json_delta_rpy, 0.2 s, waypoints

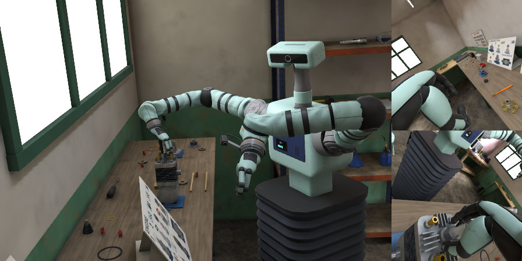R 377 -481 241, 0 0 -100, -15 99 0, 33, tips 12 16 104, 20 63 105, 5 62 104. L 548 403 414, 41 11 -91, -44 -85 -30, 13, tips 14 -21 91, 14 -57 91, 6 -36 62. Base. Camera 1076 1279 886, -42 -86 -28, -89 45 -7

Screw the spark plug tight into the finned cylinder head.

{"right": {"position": {"x": 2.7, "y": 0.9, "z": 0.0}, "rotation": {"roll": 0.2, "pitch": 0.5, "yaw": 26.5}, "grip": 0.47, "thumb": {"thumb_x": 0.0, "thumb_y": -2.4, "thumb_z": 0.8}, "index": {"index_x": 0.0, "index_y": 1.0, "index_z": 0.8}, "middle": {"middle_x": 0.0, "middle_y": 1.7, "middle_z": 0.8}}, "left": {"position": {"x": 1.9, "y": -0.5, "z": -0.9}, "rotation": {"roll": 0.0, "pitch": 0.1, "yaw": 0.0}, "thumb": {"thumb_x": -0.1, "thumb_y": -0.1, "thumb_z": 0.0}, "index": {"index_x": 0.0, "index_y": -0.4, "index_z": 0.1}, "middle": {"middle_x": 0.0, "middle_y": -0.3, "middle_z": -0.3}}}
